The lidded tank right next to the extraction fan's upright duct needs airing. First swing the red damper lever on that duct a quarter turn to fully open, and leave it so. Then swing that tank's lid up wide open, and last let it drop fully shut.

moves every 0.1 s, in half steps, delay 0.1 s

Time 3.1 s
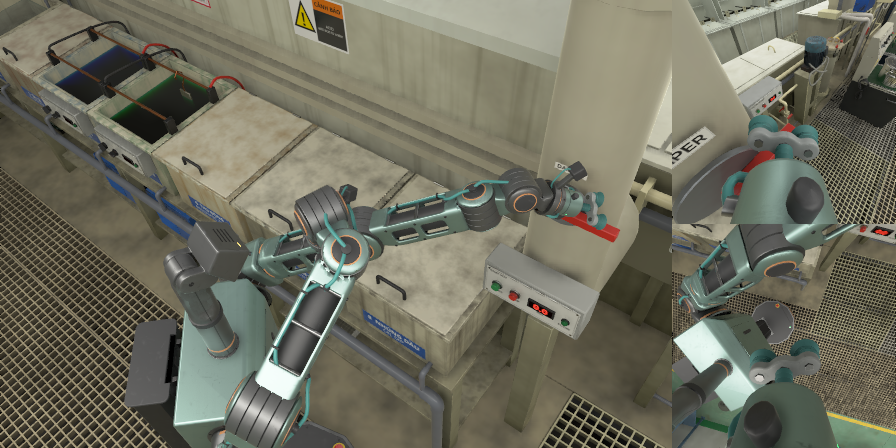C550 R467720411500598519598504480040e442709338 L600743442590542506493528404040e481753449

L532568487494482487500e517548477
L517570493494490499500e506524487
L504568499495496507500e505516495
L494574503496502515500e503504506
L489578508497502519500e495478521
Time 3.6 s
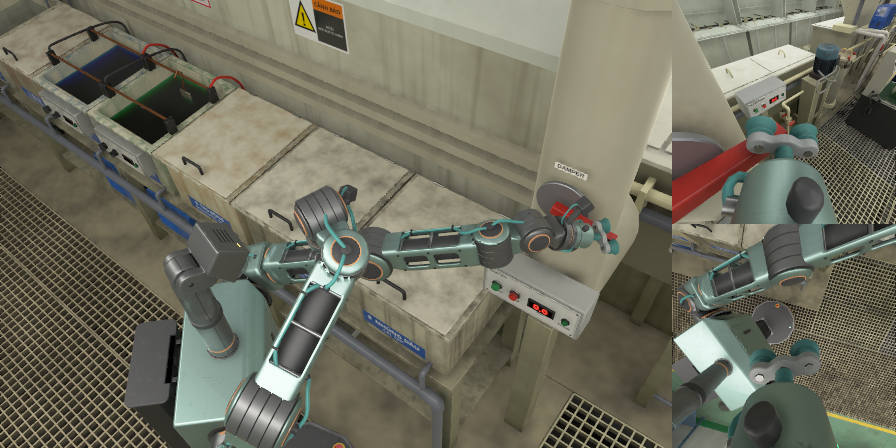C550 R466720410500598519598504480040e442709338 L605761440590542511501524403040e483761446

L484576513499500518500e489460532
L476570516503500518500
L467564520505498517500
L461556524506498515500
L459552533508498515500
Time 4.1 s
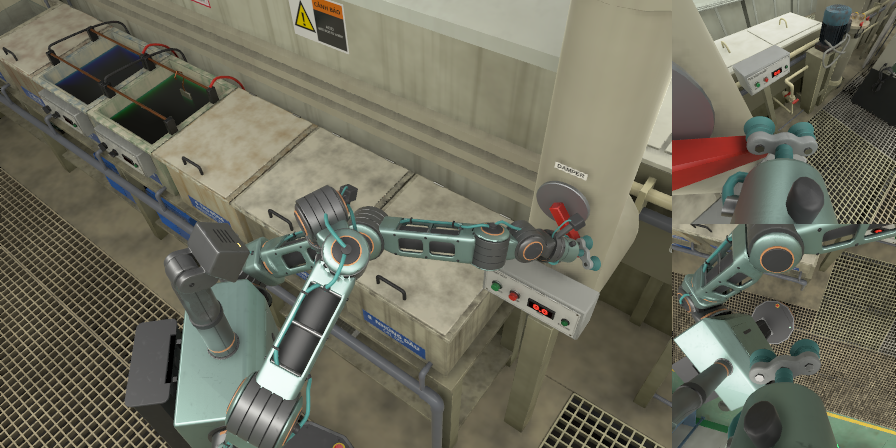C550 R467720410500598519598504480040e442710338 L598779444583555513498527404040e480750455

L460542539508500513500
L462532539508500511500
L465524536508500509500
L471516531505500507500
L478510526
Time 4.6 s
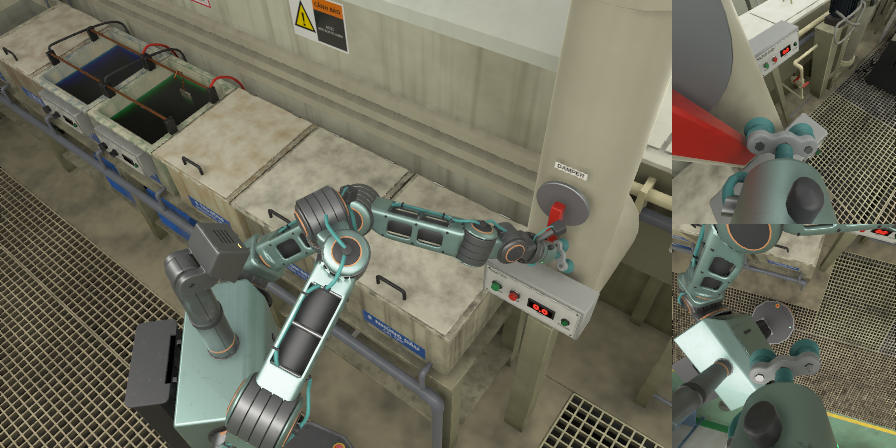C550 R467720410499598519598504480040e442710338 L589787450578561517494535406040e475742463

L488504524
L494508525
hold
hold
R504510512497506505500 L494512511500500500500
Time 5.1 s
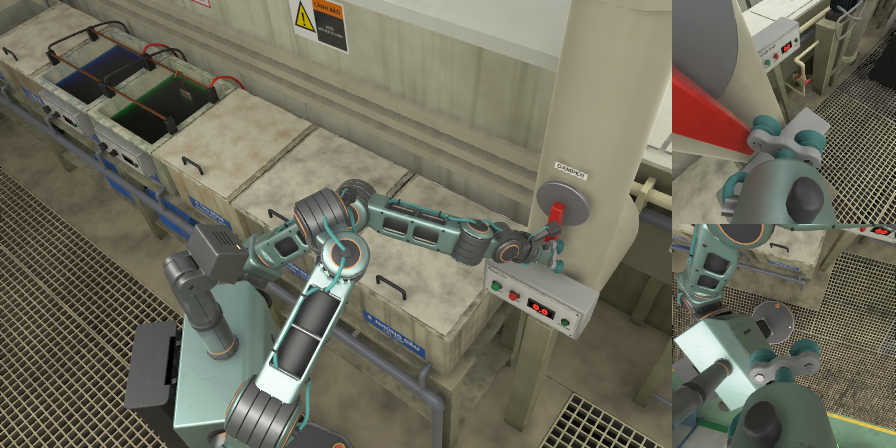C550 R467720409500598519598504481040e442710338 L587786451578561518493536407040e474741464

R507528517496516513500 L483518497504506497500
R512550522492526524500 L465530485506512497500
R518570523489538532500 L445542474508518497500
R517584519486546537500 L425554490508516501500
R511588517486552537500 L421546515504514501500
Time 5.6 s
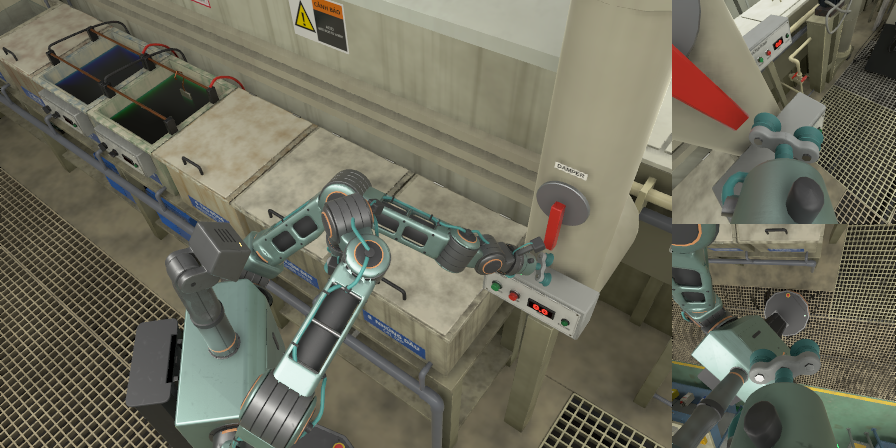C550 R471735414481597513586523454040e448712340 L576796448580558513484542411040e469735469

R508592515484556537500 L423548539503512504500
R509596517480558538500 L424548555499508506500
R509598517475560536500 L427544562498504511500
R505596515475562534500 L427540564496502513500
R500596512473564533500 L423538563494500513500e462488567
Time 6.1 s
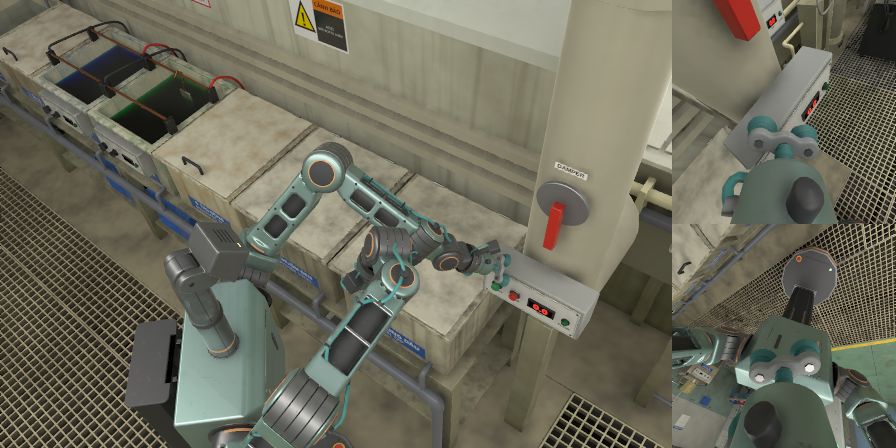C550 R472760419456589512539531413040e457716341 L556807461577563508476541412040e460730488

R498594511471564533500 L421540561492496515500
R498594512467566534500 L422544559493494517500
R500592514465566532500 L428552556491492518500
R502590514463566532500 L432560554489490520500
R505590515463568532500 L432564554489488520500
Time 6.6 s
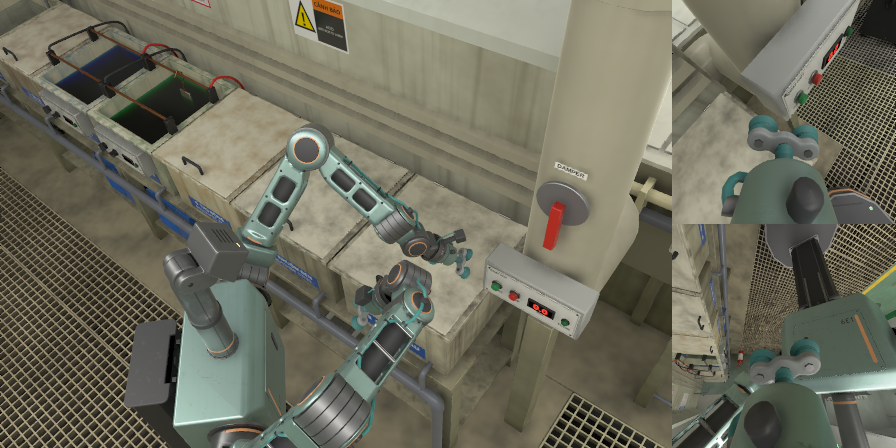C550 R472785422438577518475502403040e469725342 L536820476567574506475530408040e452730504

R505586515461566533500e557554491 L433564549489488520500
R507584517459566533500 L432566545489486522500
R511582518459566533500 L432564545489484522500
R513584520457566533500 L430564546489482522500
R516582522455566536500 L428564546490482524500
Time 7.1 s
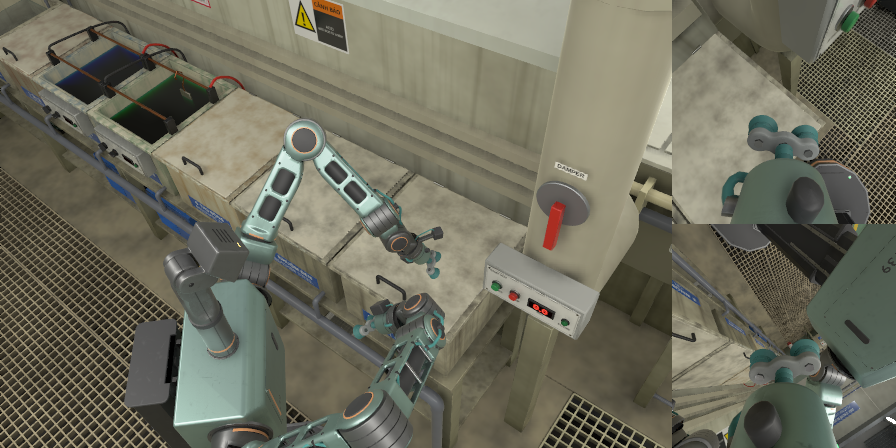C550 R475808427431565531432456442040e484741341 L517837488552585505484516403040e447736516

R518580525453566536500 L426562546490480524500
R523578527453564538500 L426558546490480524500
R525580528453564538500 L424554547490480526500
R529580530454564540500 L422552547490478526500
R531580529454564540500 L420550547490478524500
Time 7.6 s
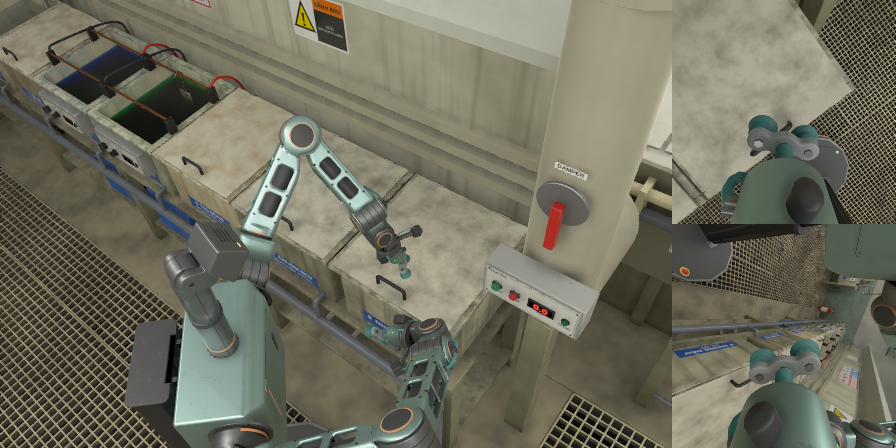C550 R481829435432557545440420511040e495762342 L498852501531595504500504400040e442743527

R535582531452564542500 L418552546492480524500
R536582533452562544500 L420552545492480524500
R540582534453562546500 L424556545494480523500
R542582536453562546500 L428560544495482521460
R544582535455560548500 L438566540497486519500
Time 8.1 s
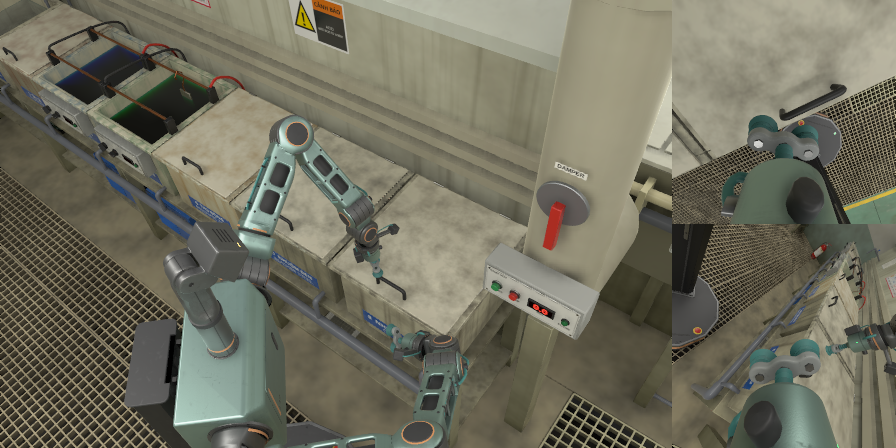C550 R492851444438553558498425566040e501786346 L477867513510599501518499402040e436752536

R546584537455562550500 L445574537497490517500
R548584537457562549500 L462568528498492512500
R546582537457560549500 L480556515498496511500
R541570530465552544500 L493544505499498508500
R532554523473542535500 L498536500499500506500
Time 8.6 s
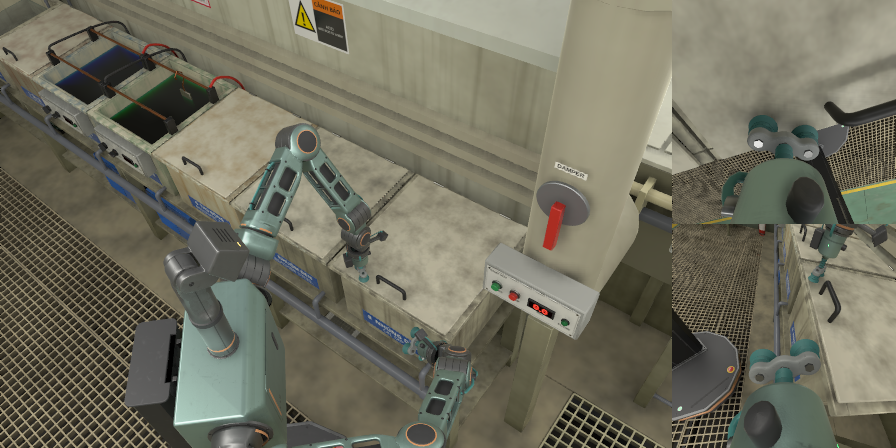C550 R503873453448552567562469572040e499808355 L469884519499600498524499403000e440763540

R520532513483526521500 L500524500
hold
hold
R503500504
hold
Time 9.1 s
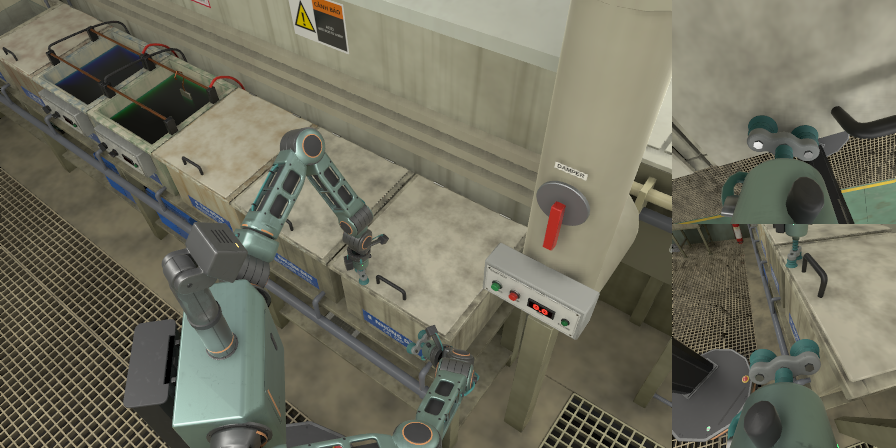C550 R506877455451552569572480566040e498812357 L468885519498600498525499403000e441764539

R502500502
L502506500
L502492500498500502500
L502470502496500503500
L504440501494500501500
R498498498500502500500 L507418503492500499500e448450502
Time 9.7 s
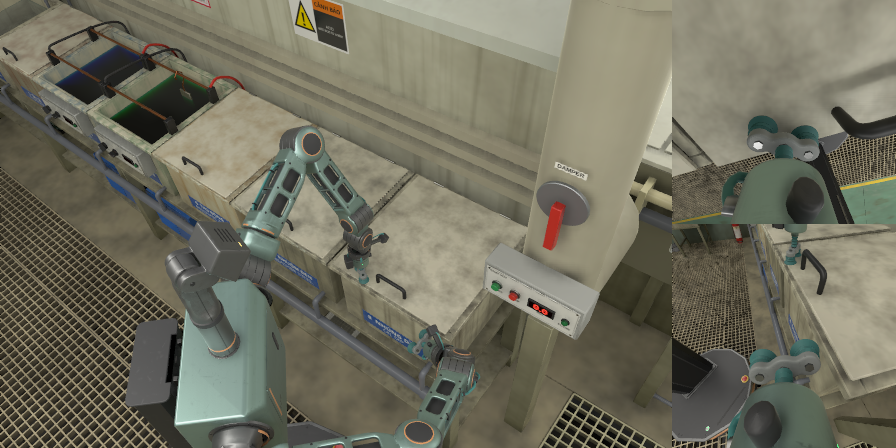C550 R506877455450552569572480566040e498812357 L468881519496600496525497403000e438761540

L509412505492500499500e443450501
R500498502 L511416506492500501500
R509498509498504502500 L511430506494500499500
R517496518495510505500 L509446505496500499500
R523494529493516509500 L507466503
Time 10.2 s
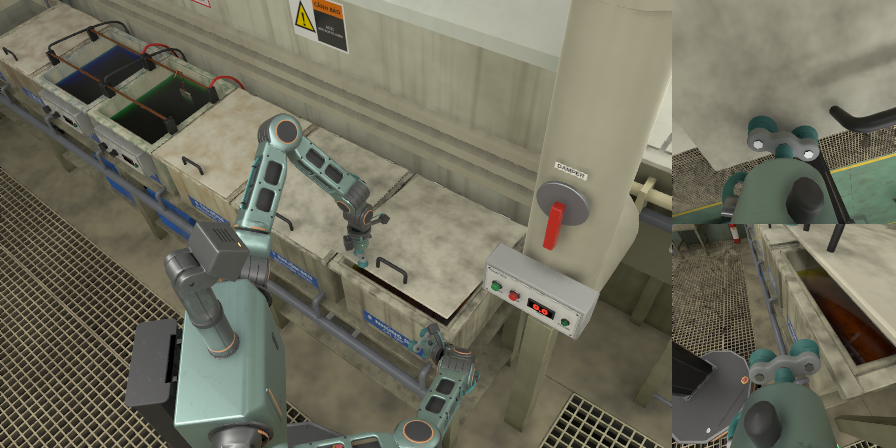C550 R508876457452553570575483564040e497812359 L470863521495599487525489404000e427751539

R528492536492518511500
R530490538492520511500
R530488536492520511500
R520484525492516511500
R513480516491514509500 L502492500
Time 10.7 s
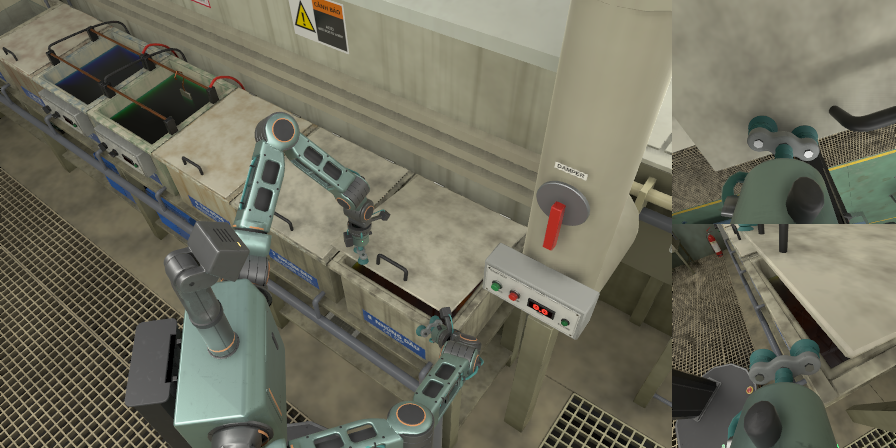C550 R515873466458553573585496552040e494813369 L470862521495599487525489404000e426750539

R508476509493512509500
R503474506495510509500
R502476502493508507500
R502480502495508507500 L502492500502500498530
R500488502
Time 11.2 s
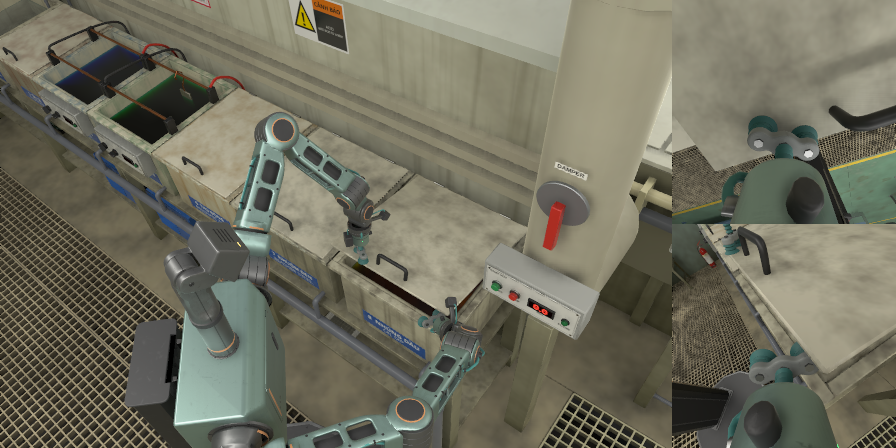C550 R516867468460555574590506544040e495810369 L470862521495599487525489404000e426750539

hold
hold
hold
hold
hold
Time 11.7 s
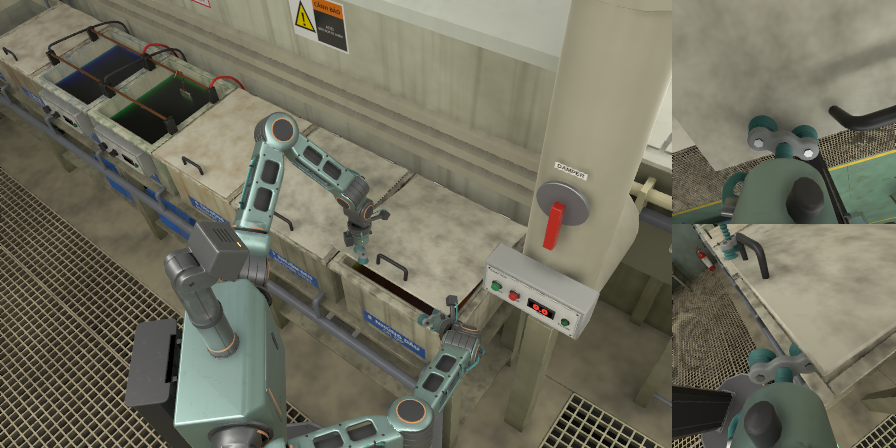C550 R516867468461555574590507543040e495810369 L470861521496599487525489404040e426750539

hold
hold
hold
hold
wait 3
L481478473501508506500
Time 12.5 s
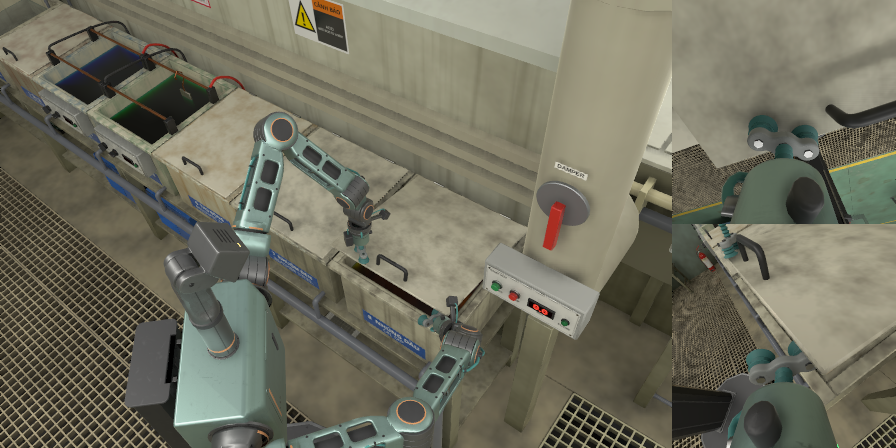C550 R516867468461554574590507543040e495810369 L470861521496599488525489404040e426750539

L463460445499514508500
L446476428498512500500
L442510428496508486500
L460536456494502475500
L486548486497496466500e462536530
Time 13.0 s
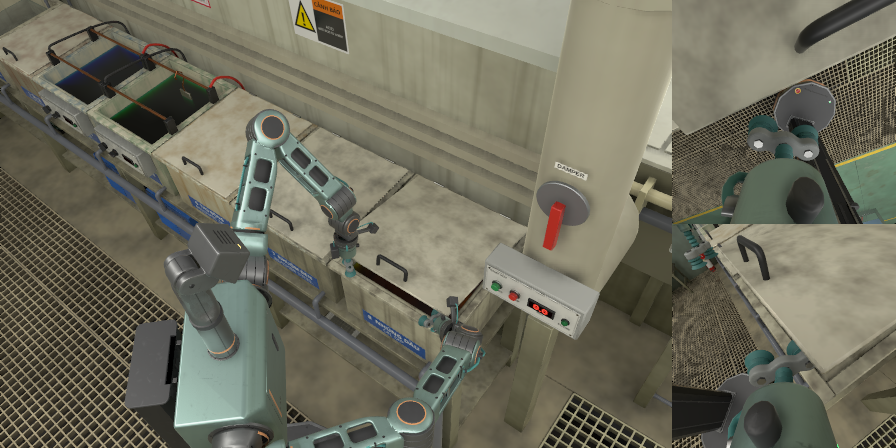C550 R516867467461554574590507543040e495810369 L459860506502599486516486402040e418749540

L501550504498492462500e475528520
L508546509500492462500e477526520
L510540511504490461500e481532519
L510536513504488461500e487538518
L510534515504486461500e483548523
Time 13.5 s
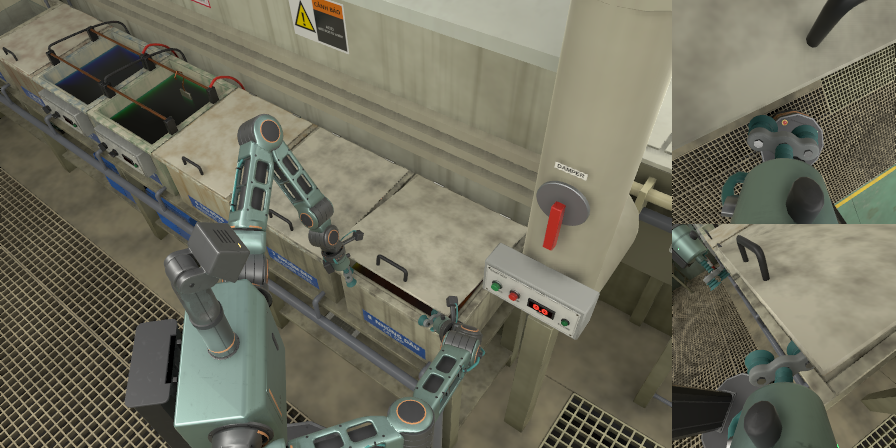C550 R516867468461554574590507543040e495810369 L461872508536592489519481404040e413757545

L508530515506486461500e480560528
L503516522506486461500e479554522
L501502530506486461500e482546517
L498490537508484462500e486544514
L495476545510482464500e494538511
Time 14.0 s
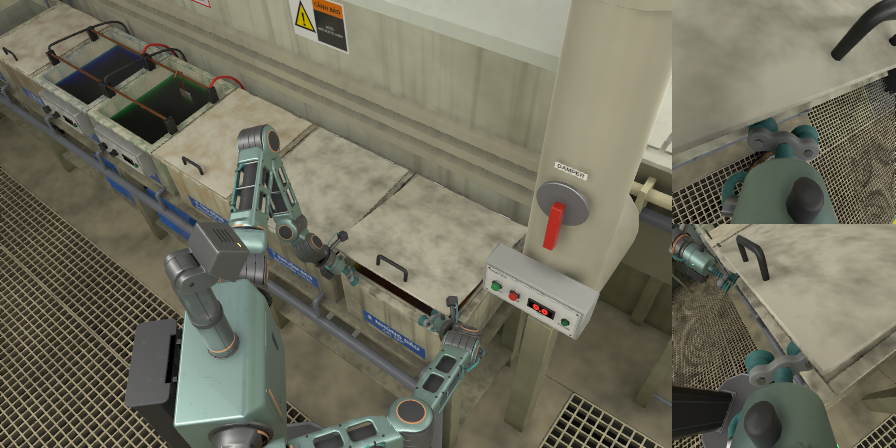C550 R516867468461554574590507543040e495810369 L462874514566575500525478406040e409769550

L488454553507484468500e518502499
L483432557506488475500e546464483
L483412557505492483500e563424464
R499500496 L491398556502496489500
R491502483498498500500 L504390550498498498500
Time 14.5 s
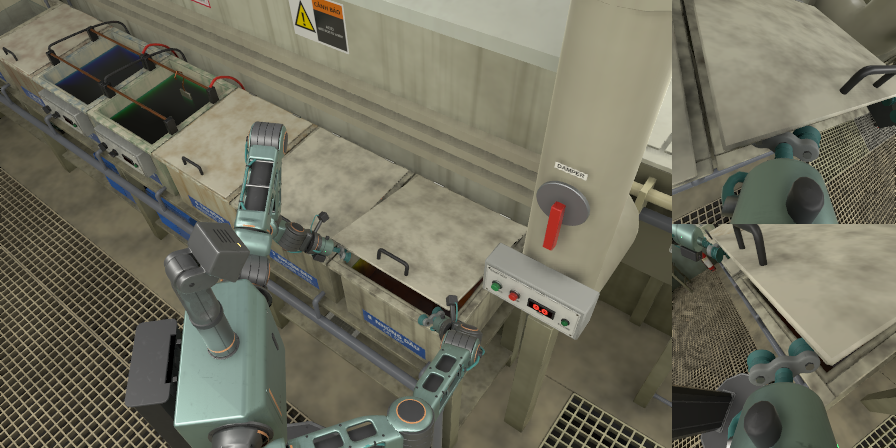C550 R516867468461554574590507543040e495810369 L458857528578562510531477408040e420757544

R481504469496496503500 L519386544493500505500
R469506446497494505500 L531386542493500507500
R461510431497492507500 L538390545495498507500
R455510424495492507500 L545394552498494502500
R456508426495492507500e508506424 L551402555503490495500
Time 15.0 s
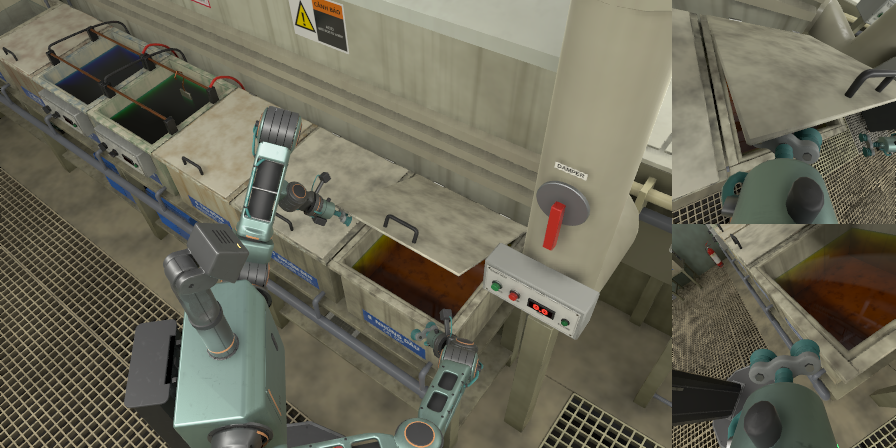C550 R508868454455555570587511547040e499809353 L465829538575566509534474410040e435727514

R464506441497494505500 L558408558510484486500
R475506459497494505500 L564414559515480479500
R487504480 L563420555520482474500e512482460
L561426549524482472500
L556436546524484470500
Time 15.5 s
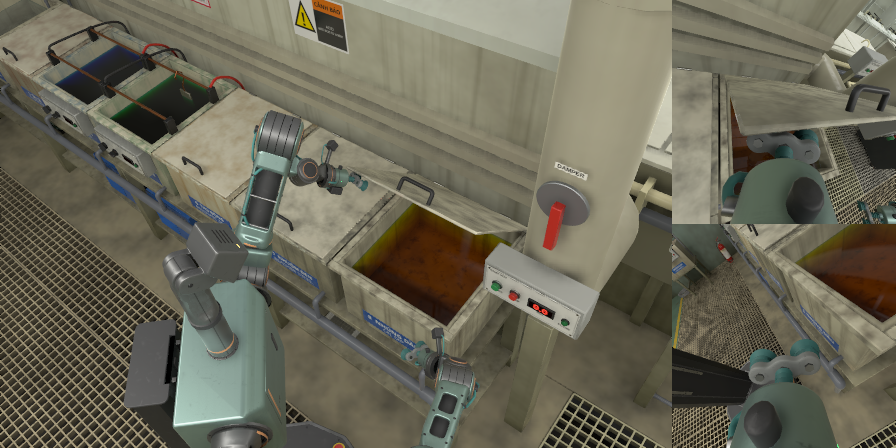C550 R502869444451555567585514550040e499810343 L479808552582549530545478414040e438720501

L554442544524486470500
L551446542525486470500
L551452540525486470500
L554454544525488470500
R502500498 L556458548525488470500e524528524
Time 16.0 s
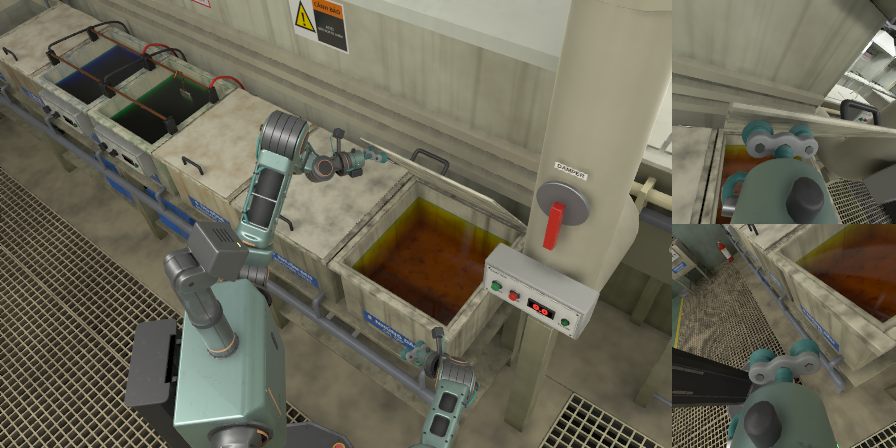C550 R502869444451555567585515550040e499810343 L493795563586517549551483416040e440723504

L559462549526486472500e521528527
L565466552526486472500e517528530
L572464555524484472500e511528531
L581466560522484474460e486530551
R502500500 L583468566519482481500e452538581
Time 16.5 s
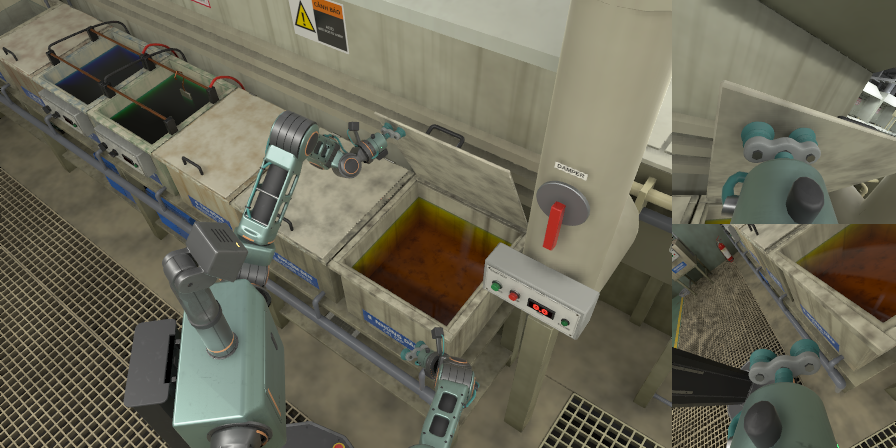C550 R502869444451555567585515550040e499810343 L509785578578483560558487420040e442731514

L583468576514482486500e444552592
L578474583503482495500e453564589
L579482587494484503500e468572578
R504504501500500500500 L578492585489486510500e486576563
L574502581486490512500e505572544
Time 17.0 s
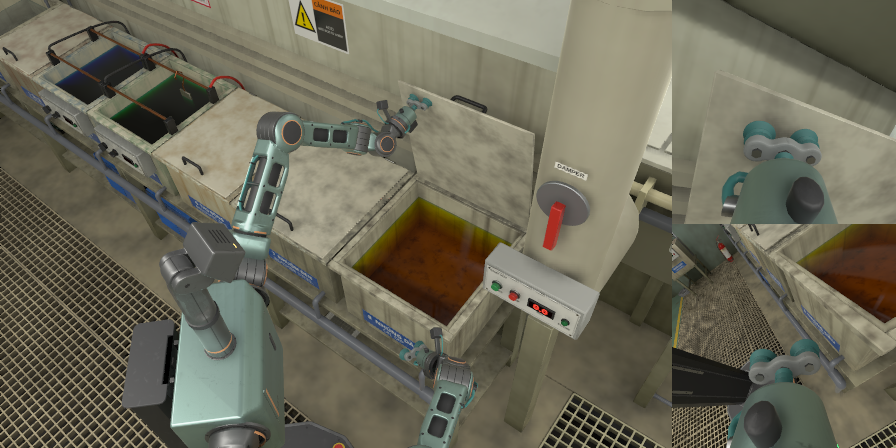C550 R501869444451556567585514550040e499810343 L529777599569479569568486428000e432747535

L561508567484494515500e520558525
L549512555486496512500
L532514533493496507500
hold
R503500504
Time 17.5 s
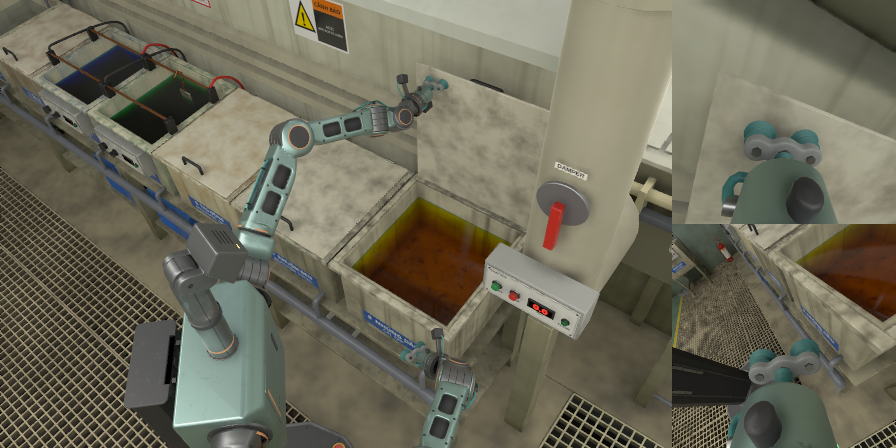C550 R502869444451555567585514550040e499810343 L538776610569492572570485431000e436755538

hold
L504514499502498500500
L492514485505498495500
L476516463511498490500
L454518439516498485500
L439522423519500483500
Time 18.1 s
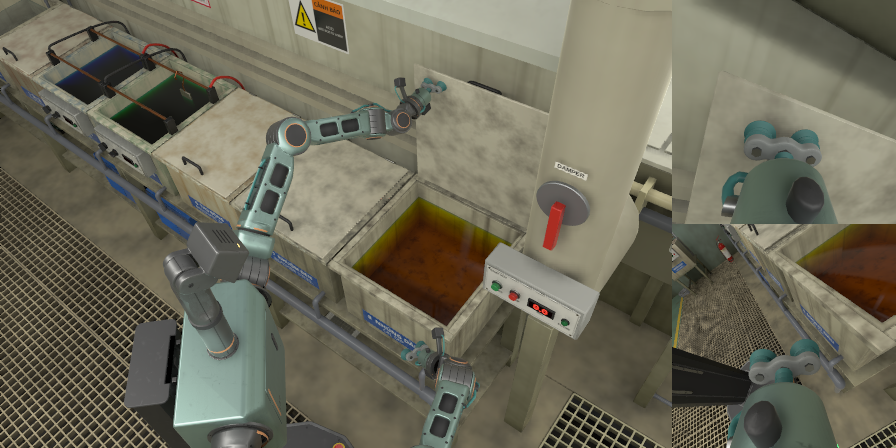C550 R502869444451555567585514551040e500810343 L534776605568486572570485430000e429752539

L434530415518500485500e477460485
L433536413513502490500e501448467
L436542415506504497500
L433546413501504504500
L436550417494506513500
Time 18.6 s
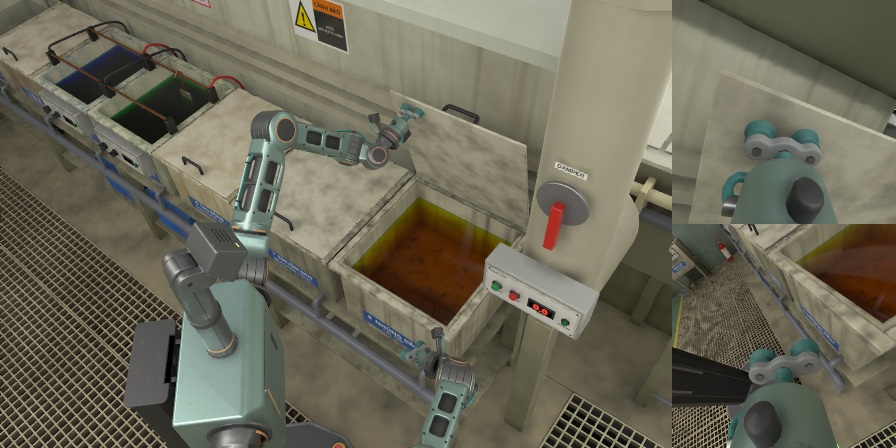C550 R502869444451555567585514550040e500810343 L515782583567470568568487428000e431739529

L436552419487508520530
R500500498 L439548425480510528500e517454441
L443542432477514532500e483454458
L443540436475518536500e455452473
L443542446473518533500e476458461
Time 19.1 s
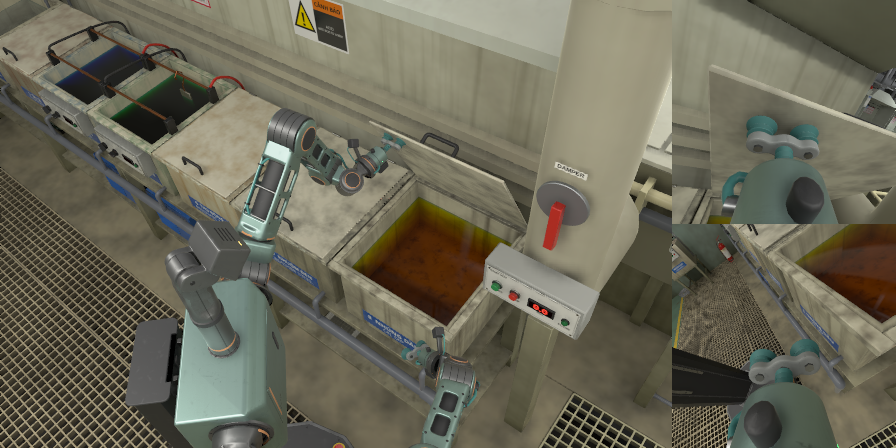C550 R503870444451555567585514550040e499810343 L500794565577491564563488423040e436728515

L446538456473518531500e500464447
L452534463475520530500e515470443
L454532465476520530500e518478448
R502500498 L454532465476518530500e506482463
L454534469475518530500e494486477
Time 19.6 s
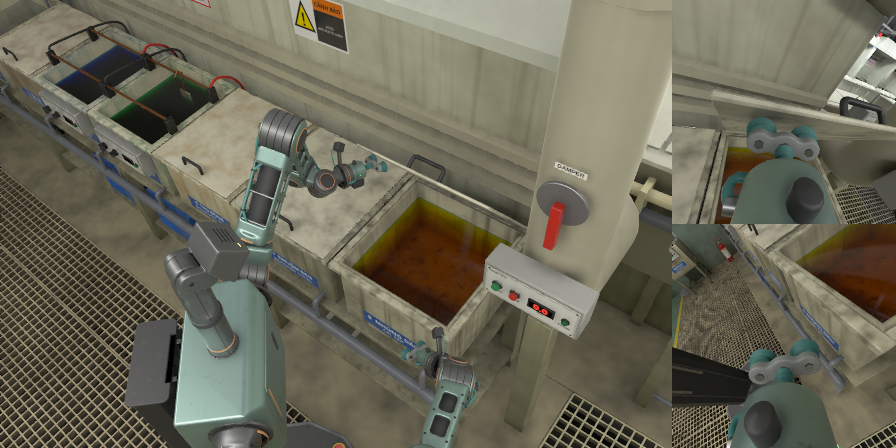C550 R502870444451555567585514550040e499810343 L487803554584525548553486416040e438722504

L455540473474520528500e492488489
L455544475476520528500
L455548473478520530500
L455552471478520530500
R500500500 L452556467478522528500
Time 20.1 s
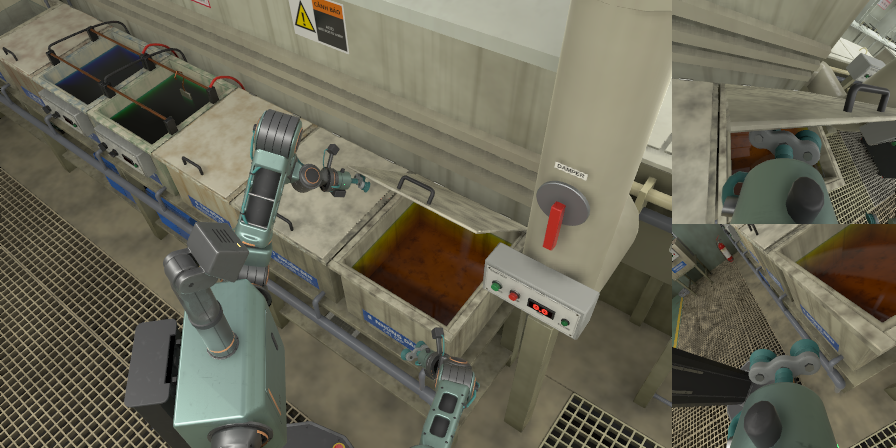C550 R502869444451555567585514550040e500810343 L476814547580554526542480411040e436721504

L445568460478522528500
L440582455482522525500
L444592452489520518500
L452596455496516511500
L458600456501510504500e491578593
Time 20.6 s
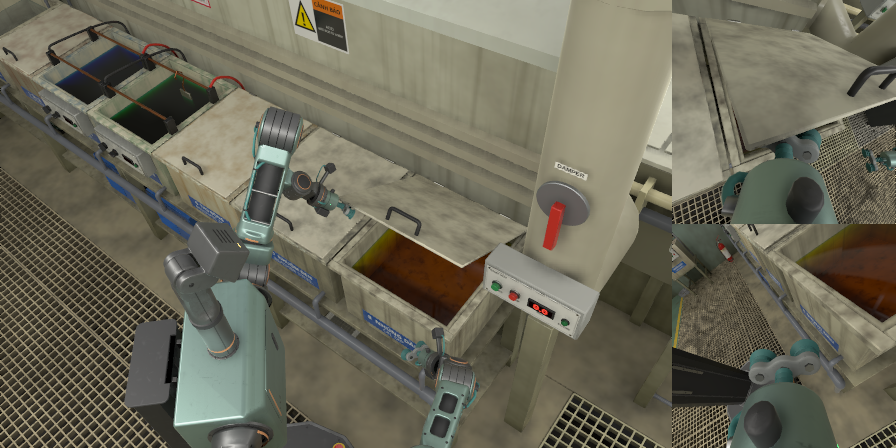C550 R502870444451555567585514550040e500810343 L463834536571571503530474408040e435730518

L465602461506506497500e475598607
L470606466509502492500e448622616
L475606472511498490500e426640609
L478600477509498491500
L481588481505498493500
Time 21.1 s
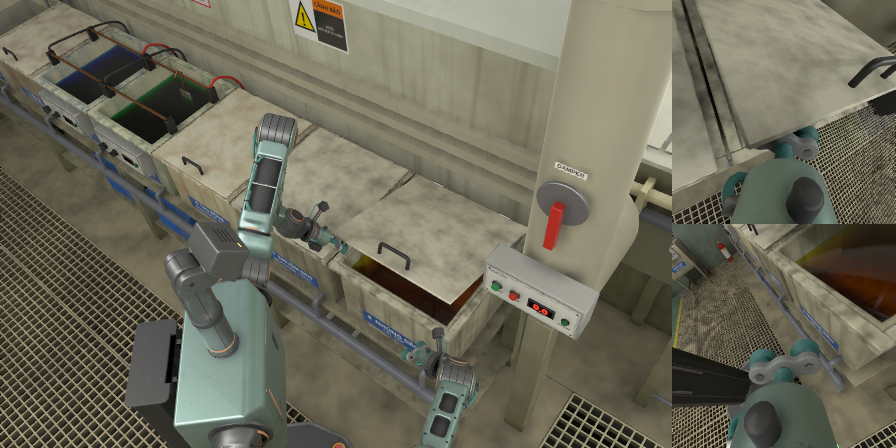C550 R502870444451555567585514550040e500810343 L456863528574567506526479406040e420763546

L471572484504500497500
L457552487
L440524489499504504500
L426498494497506507500e492498501
L421468501496508511500e515460492
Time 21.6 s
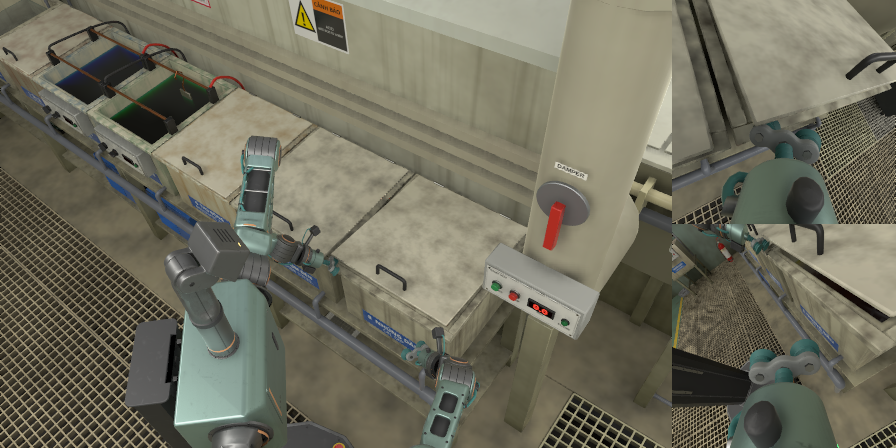C550 R502870444451555567585514550040e499810343 L445877525575566506525480405040e410779552

L424444506494510513500e529428481
L429426509493512517500e537400468
L435416512493512517500e530386457
L445426513492510515500e526404457
L459446509494508511500
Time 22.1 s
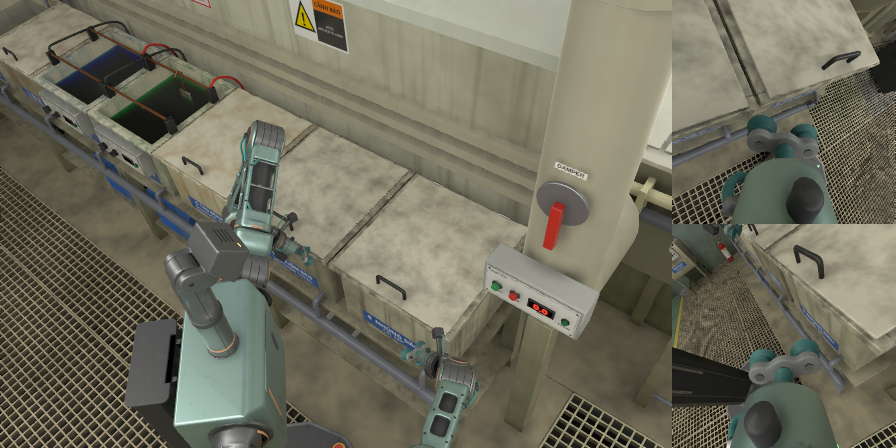C550 R502870444451555567585514550040e499810343 L426860527566575496519478404040e417756544

L479472505
L494490503498502502500
hold
L500500500
hold
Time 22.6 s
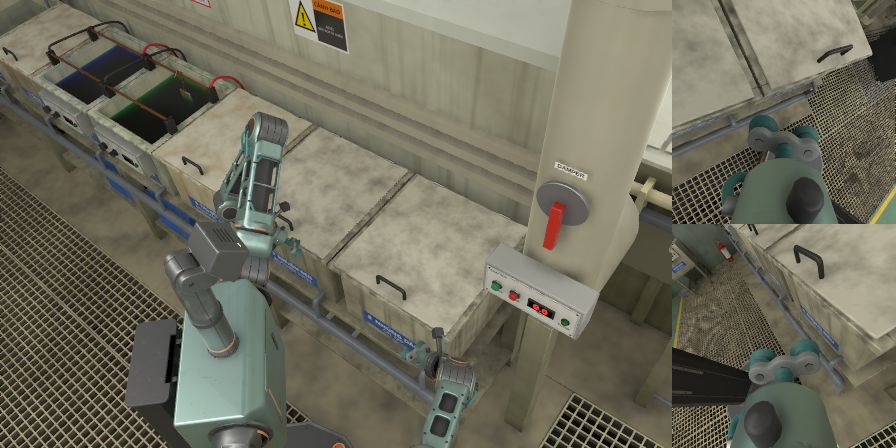C550 R502870444451555567585514550040e499810343 L423855528562578492517477404040e419752542

hold
hold
hold
hold
hold
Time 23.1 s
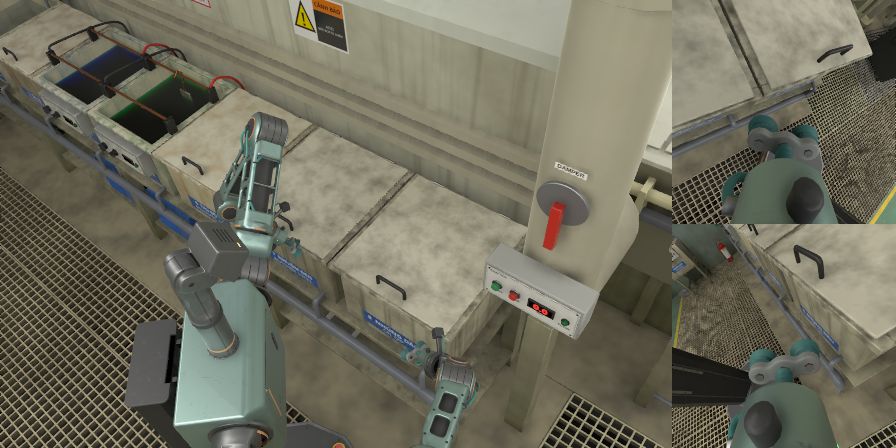C550 R502870444451555567585514550040e499810343 L422855527562578492517477404040e419752542

hold
hold
hold
hold
hold
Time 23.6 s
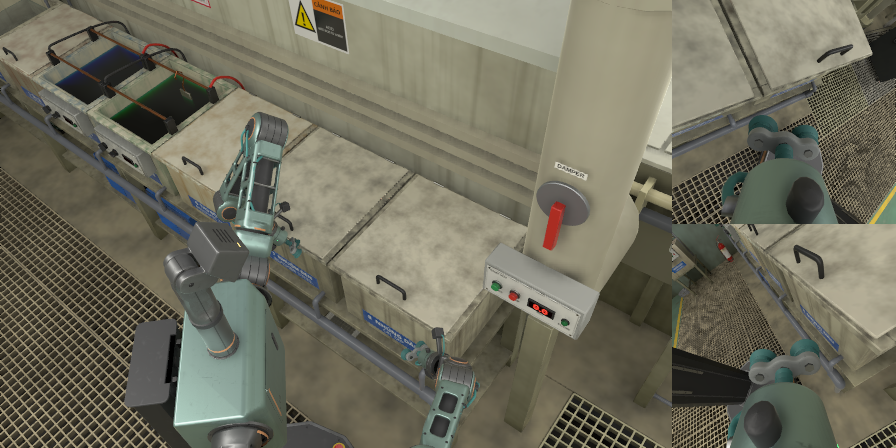C550 R502869444451555567585514550040e499810343 L422855527562578492517477404040e419752542

done
